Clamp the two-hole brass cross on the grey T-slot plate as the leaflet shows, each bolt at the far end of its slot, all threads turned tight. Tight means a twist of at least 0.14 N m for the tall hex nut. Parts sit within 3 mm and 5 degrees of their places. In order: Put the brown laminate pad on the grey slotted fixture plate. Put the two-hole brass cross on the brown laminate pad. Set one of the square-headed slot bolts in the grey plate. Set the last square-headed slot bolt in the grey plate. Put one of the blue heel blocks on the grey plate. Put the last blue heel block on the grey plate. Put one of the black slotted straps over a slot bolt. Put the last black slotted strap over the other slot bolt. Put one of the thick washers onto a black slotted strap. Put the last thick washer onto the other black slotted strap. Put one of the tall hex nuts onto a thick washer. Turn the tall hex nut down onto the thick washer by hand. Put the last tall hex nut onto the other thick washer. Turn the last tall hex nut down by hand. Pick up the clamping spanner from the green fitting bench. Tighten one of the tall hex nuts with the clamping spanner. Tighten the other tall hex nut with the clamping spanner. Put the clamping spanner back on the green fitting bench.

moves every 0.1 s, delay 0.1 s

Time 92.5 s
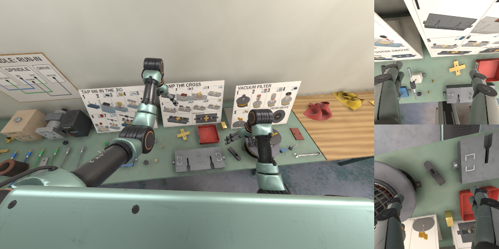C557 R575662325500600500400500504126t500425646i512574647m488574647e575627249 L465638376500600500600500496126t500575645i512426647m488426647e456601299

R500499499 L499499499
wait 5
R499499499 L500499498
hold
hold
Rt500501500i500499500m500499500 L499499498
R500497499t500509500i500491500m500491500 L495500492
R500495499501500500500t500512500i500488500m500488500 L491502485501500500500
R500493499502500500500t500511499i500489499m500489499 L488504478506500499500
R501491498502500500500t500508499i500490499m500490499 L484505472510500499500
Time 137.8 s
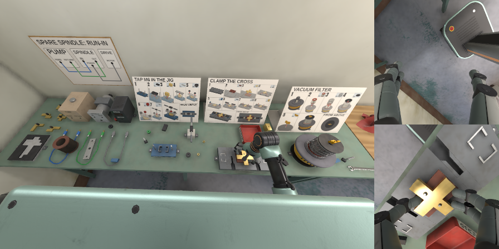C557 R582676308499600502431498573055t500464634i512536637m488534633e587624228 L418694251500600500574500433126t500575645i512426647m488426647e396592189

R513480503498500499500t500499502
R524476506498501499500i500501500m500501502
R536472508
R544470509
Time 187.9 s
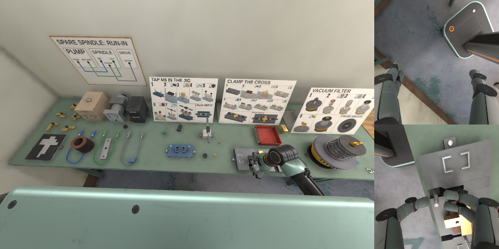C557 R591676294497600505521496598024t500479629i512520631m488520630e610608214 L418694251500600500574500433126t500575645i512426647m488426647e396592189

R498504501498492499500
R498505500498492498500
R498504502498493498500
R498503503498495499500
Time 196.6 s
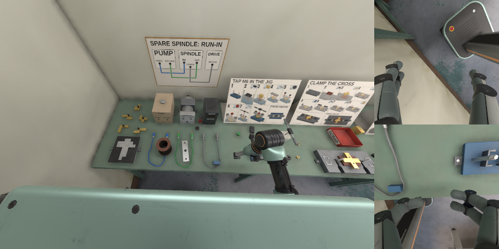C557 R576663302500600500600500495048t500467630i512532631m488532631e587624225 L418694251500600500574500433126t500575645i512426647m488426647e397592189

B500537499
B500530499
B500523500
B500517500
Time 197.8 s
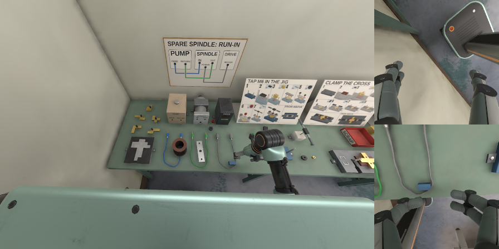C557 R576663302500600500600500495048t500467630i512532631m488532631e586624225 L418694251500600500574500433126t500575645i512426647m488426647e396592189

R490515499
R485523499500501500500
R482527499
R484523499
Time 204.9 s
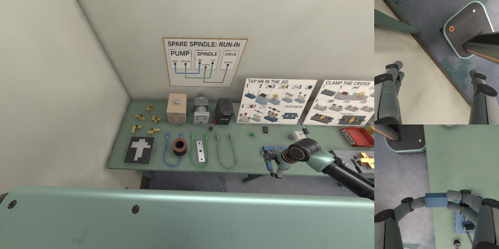C557 R608668293500600500505500600035t500473629i512524631m488525630e632581223 L418694251500600500574500433126t500575645i512426647m488426647e396592189

R502500499500500500500 B500474500
B500466500
R504501500 B500458500
B500452500
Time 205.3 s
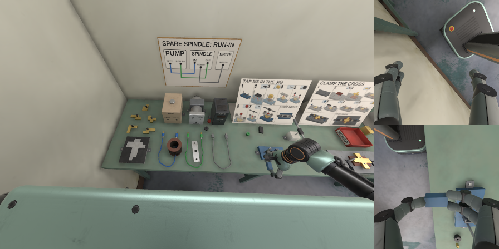C557 R608667292500600500505500600035t500473629i512524631m488525630e633581223 L418694251500600500574500433126t500575645i512426647m488426647e397592189

B500446501
B500440501
B500436500
B499433500
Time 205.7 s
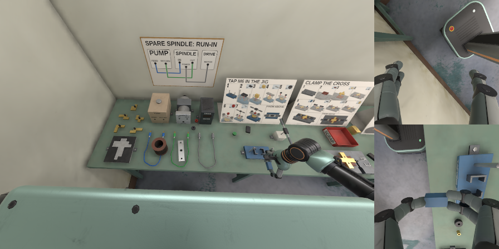C557 R608668293500600500505500600035t500473629i512524631m488525630e632581223 L418694251500600500574500433126t500575645i512426647m488426647e397592189

B499431501
B500432501
B500430500
B500433500
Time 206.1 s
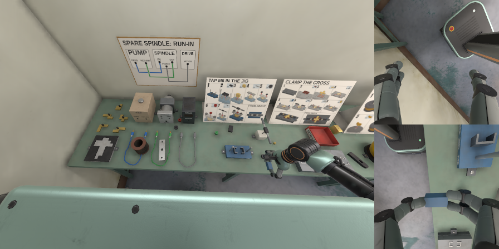C557 R607668293500600500505500600035t500473629i512524631m488525630e631581223 L417694251500600500574500433126t500575645i512426647m488426647e396592189

B500436500
B500441500
B500444500
B500449501
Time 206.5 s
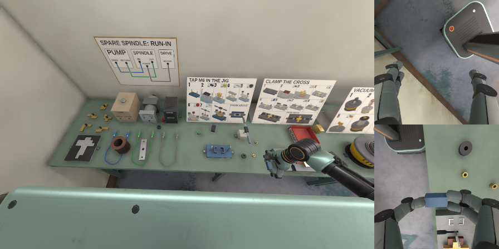C557 R607668293499600500505500600035t500473629i512524631m488525630e631581223 L417694251500600500574500433126t500575645i512426647m488426647e395592188

B500456501
B499464500
B499471500
B500481500
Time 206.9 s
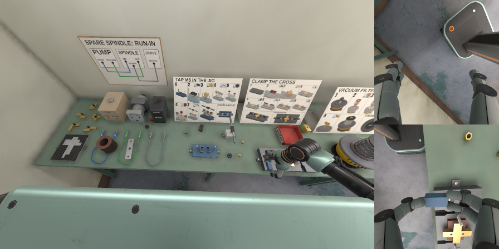C557 R607668293500600500505500600035t500473629i512524631m488525630e630581223 L417694251500600500574500433126t500575645i512426647m488426647e395592189

B500489500
hold
hold
hold
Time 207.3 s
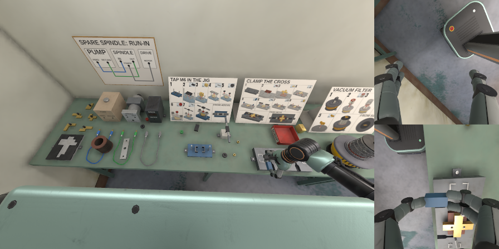C557 R607668293500600500505500600035t500473629i512524631m488525630e631581223 L417694251500600500574500433126t500575645i512426647m488426647e395592189

hold
hold
R502502507
R501505516500499500500
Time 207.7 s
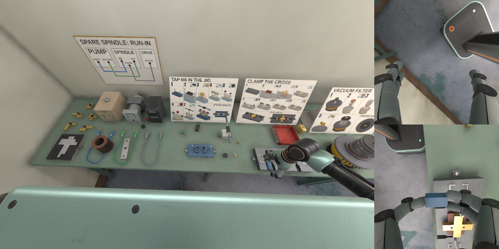C557 R607668293500600500505500600035t500473629i512524631m488525630e632581223 L418694251500600500574500433126t500575645i512426647m488426647e396592189

R500509524
R500511529500498499500
R499510524
R499508517500499500500
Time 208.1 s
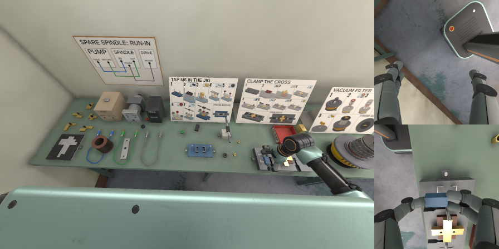C557 R608672302500600500503500600035t500473629i512524631m488525630e620601225 L418694251500600500574500433126t500575645i512426647m488426647e396592189

R500508508
R500508502
R500504500501500499500
hold
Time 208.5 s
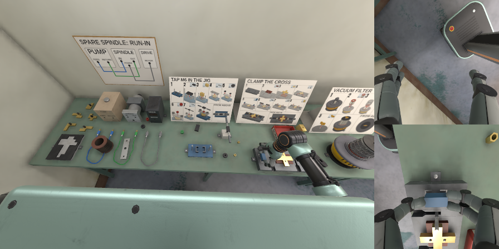C557 R608676307499600499502501600035t500473629i512524631m488525630e613608228 L418694251500600500574500433126t500575645i512426647m488426647e396592188

hold
hold
hold
hold
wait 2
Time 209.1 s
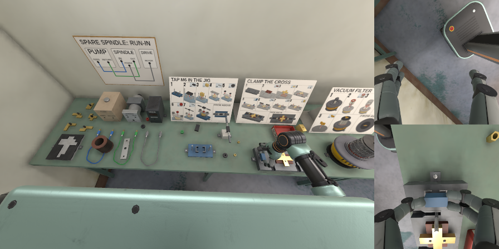C557 R608676307500600500502500600035t500473629i512524631m488525630e613609228 L418694251500600500574500433126t500575645i512426647m488426647e396592189

R500499499
R501500499
R501502499
R500503500
R499503500
R499502500
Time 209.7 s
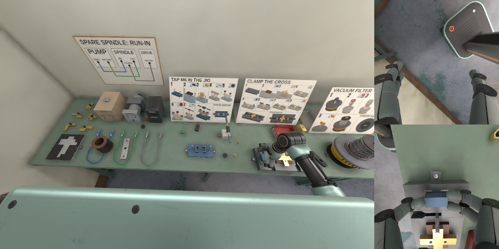C557 R608677307500600500502500600035t500473629i512524631m488525630e612609228 L418694251500600500574500433126t500575645i512426647m488426647e396592189

R500502500
R500502500
R499502500
R499502499
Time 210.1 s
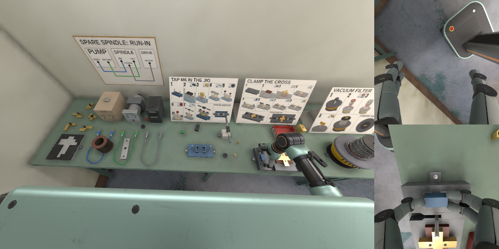C557 R609678307500600500502500600035t500473629i512524630m488525630e612610228 L418694251500600500574500433126t500575645i512426647m488426647e396592189

R500499500
hold
hold
hold
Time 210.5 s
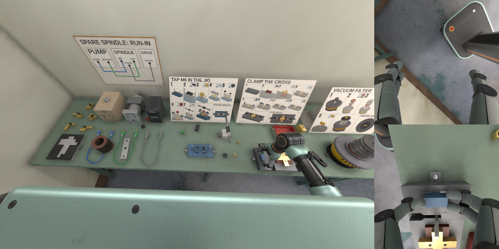C557 R609678307500600500502500600034t500473629i512524630m488525630e611610228 L418694251500600500574500433126t500575645i512426647m488426647e396592189

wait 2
R499500499t500505498i500495498m500495498
Rt500501500i500499500m500498500
R500499499500500501500t500499500i500501500m500501500
Rt500498500i500502500m500502500
Rt500497500i500503500m500503500
Rt500495501i500505500m500505500
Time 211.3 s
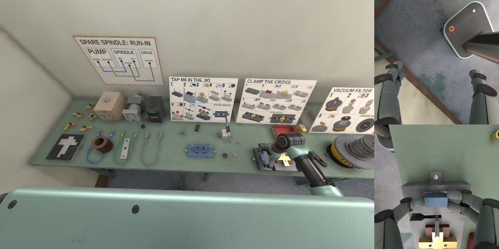C557 R608678307499600500502500600038t500471630i512526631m488526630e612609228 L418694251500600500574500433126t500575645i512426647m488426647e396592189

Rt500496500i500506500m500505500
Ri500504500
hold
hold
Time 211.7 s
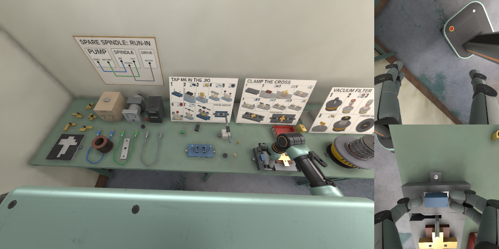C557 R608678307499600500502500600048t500467630i512532631m488531630e612609228 L418694251500600500574500433126t500575645i512426647m488426647e396592189

R499498500
R499494500
R500488500
R503483501500502500500
R507479503500506500500
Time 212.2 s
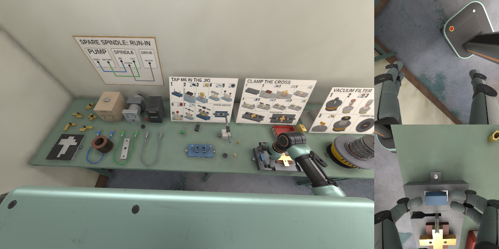C557 R608676307499600500502500600048t500466630i512532631m488532630e614608228 L418694251500600500574500433126t500575645i512426647m488426647e396592189

R514476506500513500500
R522474508500521500500
R527470511500527500500
R530466512500529500500
